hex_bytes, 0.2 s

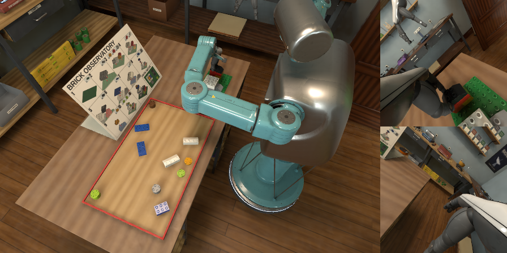R 290 684 1142, 0 100 0, -82 0 57, 96, tips 15 -12 123, 21 106 124, 4 106 125. L 131 821 907, 0 100 0, -41 0 -91, 15, tips 15 -25 124, 16 -66 125, 7 -45 63. Base. Camera 888, 1 83 55, 100 -1 0

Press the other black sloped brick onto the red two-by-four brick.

8008008008008008000008008008008008008008008008007FD801830800800800FE9800800800800800800800800800800800800
